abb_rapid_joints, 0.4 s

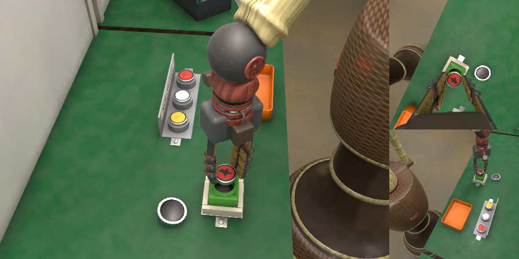R joints -59 1 76 54 0 47 -81, 329 493 105, 1 1 -100, 64 76 1, 43. Torso joints 251. Camera 189 922 738, 28 -59 -76, -91 -42 -1
MoveAbsJ [-58.9,1.4,76.5,54.0,-0.3,47.2,-80.8], vmax, fine, tool0;
g_MoveTo 42.6;
Set_torso [250.9];

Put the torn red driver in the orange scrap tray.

MoveAbsJ [-52.9,-10.0,81.3,61.5,-0.1,46.7,-71.1], vmax, fine, tool0;
g_MoveTo 37.9;
